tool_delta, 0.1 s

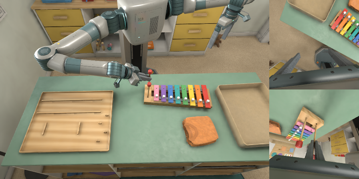R 75 727 587, 70 64 32, -42 0 91, 7. L 509 631 800, 0 100 0, -79 0 -61, 128. Base. Camera 1658, -1 82 57, 100 1 0

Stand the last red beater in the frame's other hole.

R506500505500500500493 L500500500500500500500 B500500500
